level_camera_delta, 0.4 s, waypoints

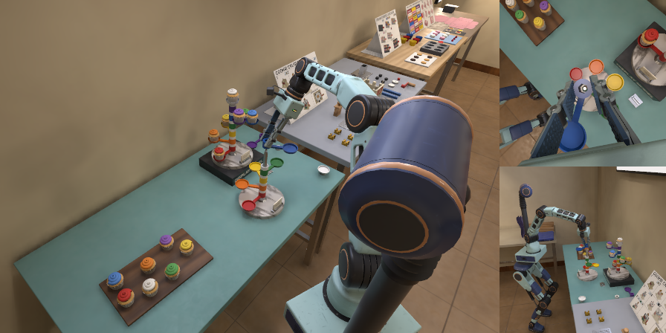R 93 663 946, -41 90 -15, -34 0 94, 28. Base. Camera 996, 3 64 76, 100 -4 0

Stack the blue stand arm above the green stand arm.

R499540500500500500472 B500500500
